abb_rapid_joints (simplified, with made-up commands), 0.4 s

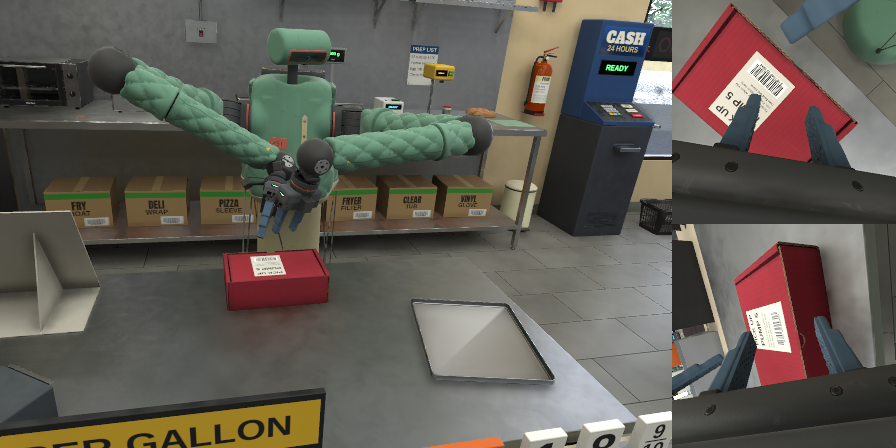R joints 116 26 -122 134 49 -89 21, 655 -60 927, 75 -20 -63, -66 -13 -74, 60. L joints 101 34 -98 102 115 -73 104, 734 3 967, -17 -32 -93, -65 75 -14, 46. Torso joints 561. Base. Camera 1876 30 1445, -92 8 -38, 6 100 6
T_ROB_R: MoveAbsJ [115.8,26.0,-122.1,134.0,49.0,-88.9,21.2], v10, fine, tool0;
T_ROB_R: g_MoveTo 60.2;
T_ROB_L: MoveAbsJ [100.7,34.1,-97.6,102.2,115.0,-73.3,104.1], v10, fine, tool0;
T_ROB_L: g_MoveTo 46.1;
Set_torso [560.6];
Set_base [0.0,0.0,0.0];

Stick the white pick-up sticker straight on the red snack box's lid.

T_ROB_R: MoveAbsJ [115.7,26.0,-122.2,133.9,48.9,-88.8,21.2], v10, fine, tool0;
T_ROB_L: MoveAbsJ [103.6,41.5,-96.7,104.5,118.0,-77.9,100.3], v300, fine, tool0;
T_ROB_L: g_MoveTo 59.8;
